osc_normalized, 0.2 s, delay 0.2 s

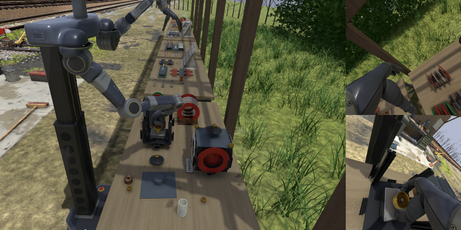R 396 62 104, 0 1 -100, -87 50 1, 56, tips 15 11 124, 24 82 126, 6 83 125, -10 40 66, -22 39 60. L 446 518 617, 0 0 -100, -100 0 0, 96, tips 15 12 123, 21 -106 124, 4 -106 125, -13 -107 122, -28 -104 102. Base. Camera 480 -1100 841, 0 87 -48, 100 2 5

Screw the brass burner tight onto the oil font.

[0.000, 0.000, 0.000, 0.000, 0.000, 0.000, -0.05, 0.000, 0.006, 0.000, 0.000, 0.000, 0.000, 0.001, 0.007, 0.000, 0.000, 0.000, 0.000, 0.000, 0.000, 0.000, 0.002, 0.003, -0.002, 0.000, 0.000, 0.000, -1.00, 0.000, 0.000, 0.000, 0.000, 0.000, 0.000, 0.000, 0.000, 0.000, 0.000, 0.000, 0.000, 0.000, 0.000, 0.000, 0.000, 0.000, 0.000]
